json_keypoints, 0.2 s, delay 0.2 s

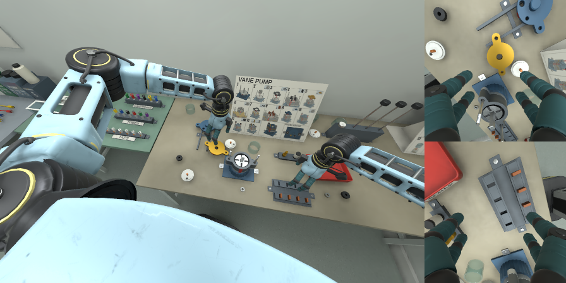R 438 -234 880, 0 0 -100, -98 21 0, 91, tips 19 -54 131, 19 54 131, -19 53 131, -19 -54 131. L 466 133 948, -1 0 -100, 96 -30 -1, 69, tips 18 44 132, 19 -41 132, -19 -41 132, -19 42 132. Base. Head 21 57. Camera 119 25 1444, 51 20 -84, 37 -93 0
{"right": {"points": [438.0, -234.6, 999.8, 492.2, -246.1, 879.6, 383.3, -222.7, 880.0], "thumb": [18.6, -53.9, 130.9], "index": [18.6, 53.8, 131.3], "middle": [-18.6, 53.4, 131.0], "ring": [-18.6, -53.9, 131.4]}, "left": {"points": [466.7, 132.2, 1068.3, 508.6, 119.5, 948.0, 423.2, 146.0, 948.7], "thumb": [18.4, 44.2, 131.9], "index": [18.6, -41.4, 132.2], "middle": [-18.6, -41.5, 132.2], "ring": [-18.6, 41.5, 132.2]}, "base": [0.0, 0.0, 0.000], "head": [0.375, 0.991]}

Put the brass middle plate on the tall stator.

{"right": {"points": [438.1, -234.5, 999.8, 492.5, -246.1, 879.6, 383.1, -222.6, 879.9], "thumb": [18.6, -53.6, 131.0], "index": [18.6, 54.1, 131.2], "middle": [-18.6, 54.1, 131.5], "ring": [-18.6, -54.2, 131.3]}, "left": {"points": [471.1, 131.5, 1040.1, 523.5, 124.0, 919.5, 417.4, 146.4, 920.8], "thumb": [18.4, 52.4, 131.4], "index": [18.6, -52.3, 131.5], "middle": [-18.6, -52.0, 131.4], "ring": [-18.6, 52.2, 131.5]}}
